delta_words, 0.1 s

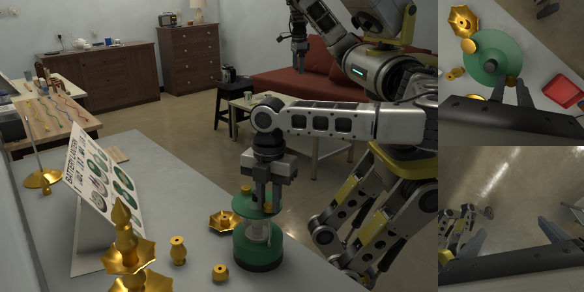R 340 338 1582, 0 100 0, -2 0 100, 110. L 85 434 646, 0 100 0, 84 0 -54, 23. Base. Camera 614, -2 41 91, 100 6 0

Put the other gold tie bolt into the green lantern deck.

R right 0 L left 1 away 1 cw 29 close 23
